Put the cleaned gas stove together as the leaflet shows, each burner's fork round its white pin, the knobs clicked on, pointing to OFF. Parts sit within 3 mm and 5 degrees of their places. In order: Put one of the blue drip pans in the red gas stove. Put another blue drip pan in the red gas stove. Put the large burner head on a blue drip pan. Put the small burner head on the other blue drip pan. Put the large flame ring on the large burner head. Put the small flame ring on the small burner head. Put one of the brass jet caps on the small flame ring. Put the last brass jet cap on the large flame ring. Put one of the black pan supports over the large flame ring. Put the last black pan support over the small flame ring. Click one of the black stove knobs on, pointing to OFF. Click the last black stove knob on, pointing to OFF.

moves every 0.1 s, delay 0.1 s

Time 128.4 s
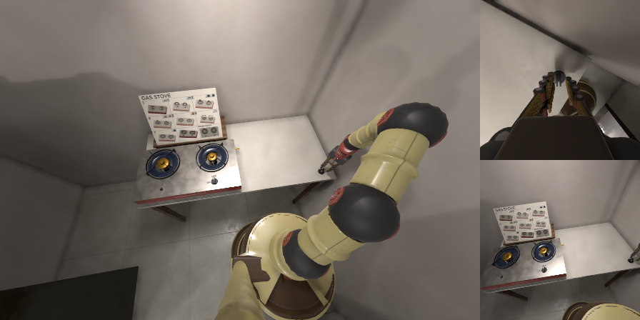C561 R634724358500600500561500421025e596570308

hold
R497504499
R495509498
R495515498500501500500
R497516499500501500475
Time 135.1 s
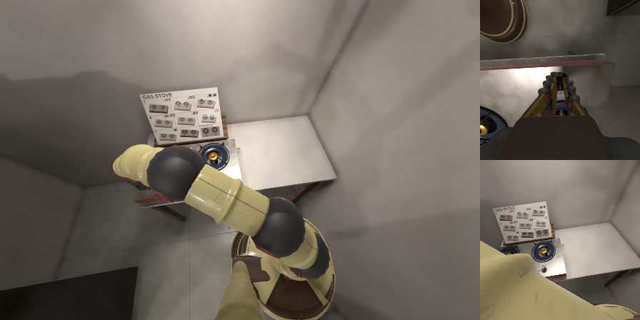C561 R393703316499600500401499485012e472572281

R500502509
R501503512
R501503510
R500502505501500500500
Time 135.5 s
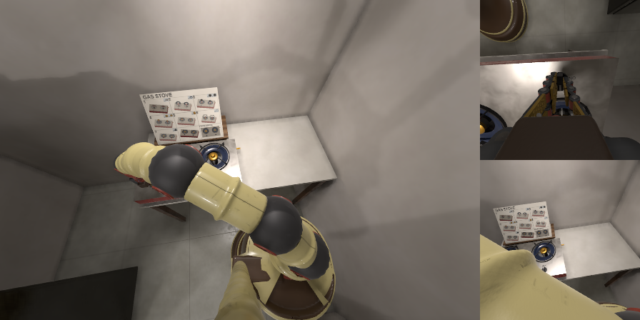C561 R393705320500600500401500485012e472574283

R500502501
R501504499
R502506499
R501508499
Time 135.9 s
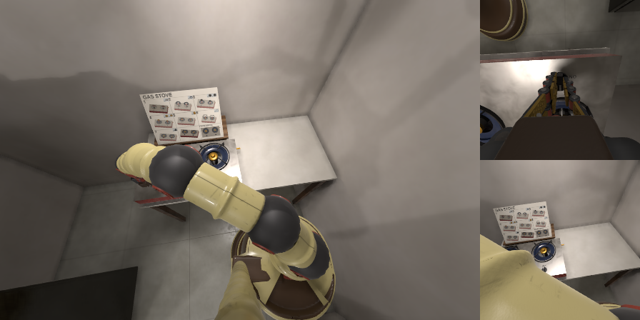C561 R393707321500600501401500485012e471575284

R501508499
R501509499
R501509499
R501510499
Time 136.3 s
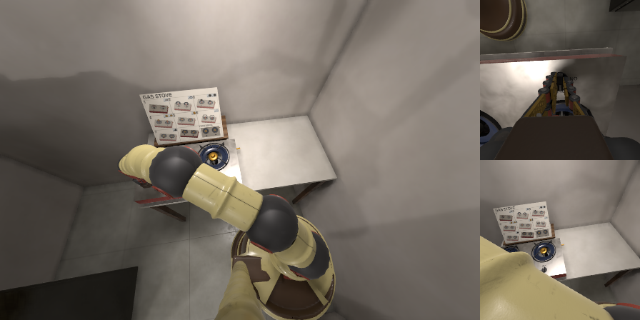C561 R393711321500600501401500485012e469577285

R501512499
R501512499
hold
hold
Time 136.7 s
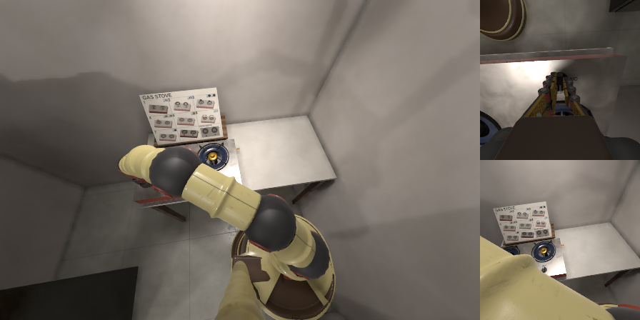C561 R391711322500600500401500485012e467579286

R501508499
R501503499
R501498499
R501495499
R501494499
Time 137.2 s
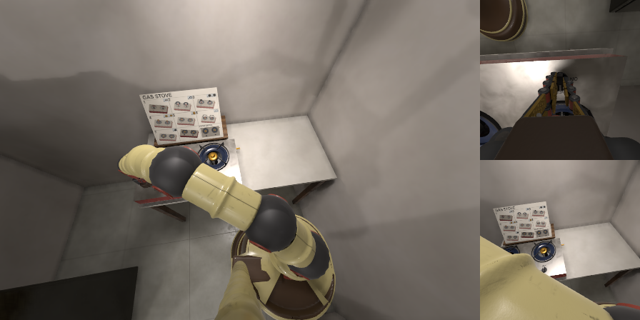C561 R392711321500600500401500485012e468578285

hold
hold
R502497498
hold
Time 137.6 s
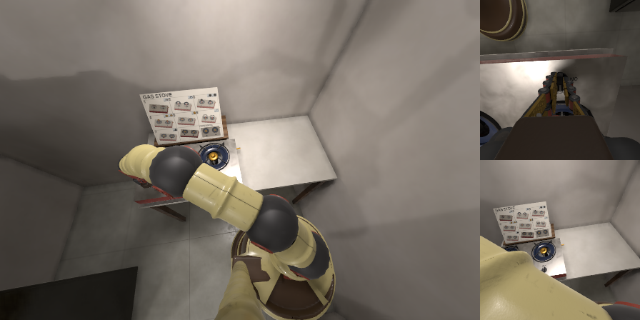C561 R393711321500600500401500485012e470577284

hold
hold
R502497499500500500510
R502497499500500500509
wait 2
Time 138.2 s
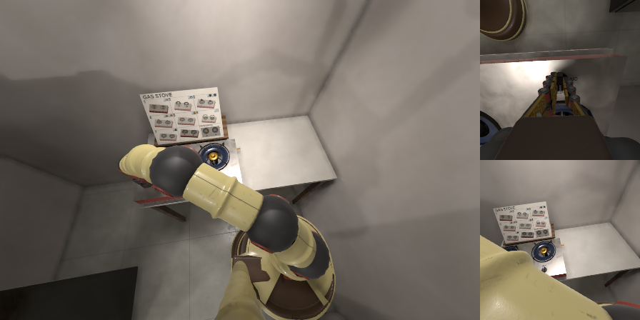C561 R394711321500600500401500485012e470577284

hold
hold
R501496499500500500529
R500489499
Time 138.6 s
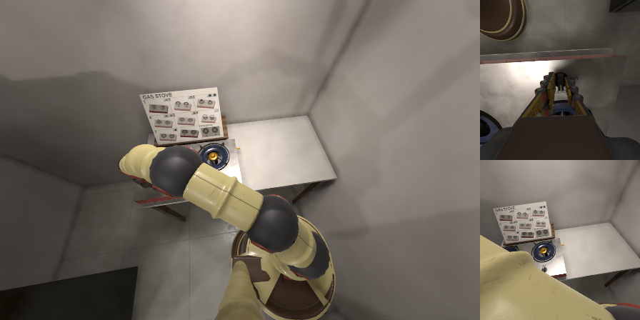C561 R393710321500600500401500485021e470577284

R500480499
R501470499
R501462499
R501454499
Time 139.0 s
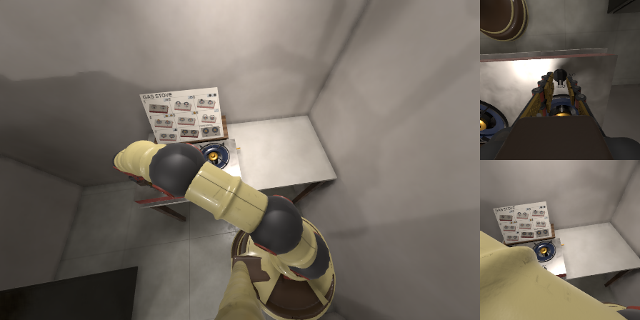C561 R393701321500600500401500485033e472573283

R501452499
R501456499
R501465499
R501476499
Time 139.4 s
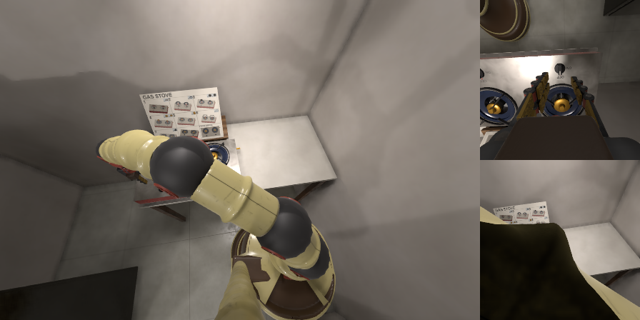C561 R393682321499600500401499485051e477564281

R501485499
R501492499
R501496499
hold
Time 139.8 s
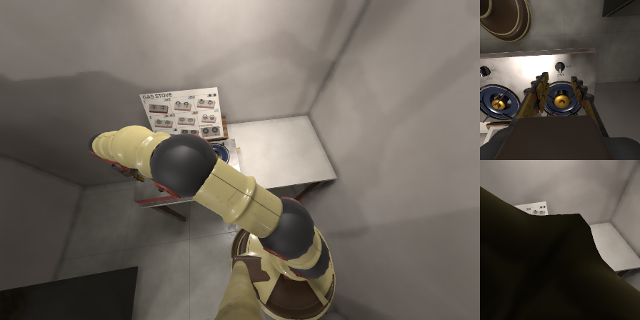C561 R393677321500600500401500485051e479561280

hold
hold
hold
hold
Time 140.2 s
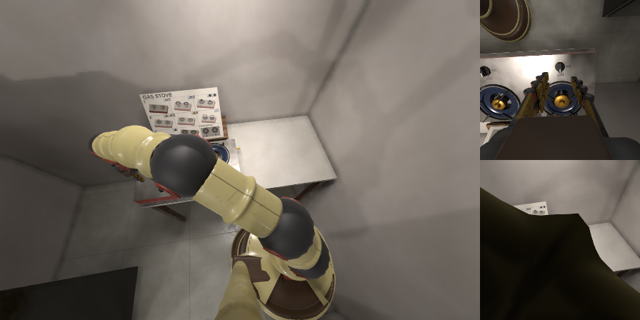C561 R393677321500600500401500485051e479561280

hold
hold
hold
hold
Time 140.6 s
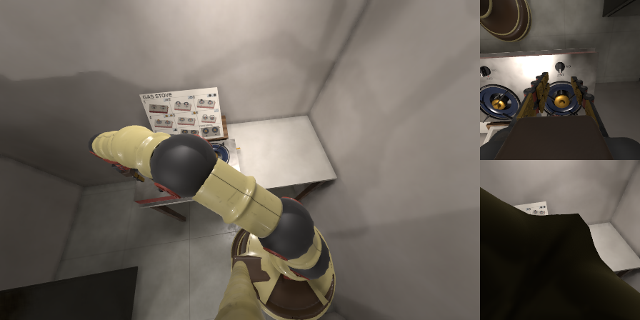C561 R393677321500600500401500485051e479561280

done
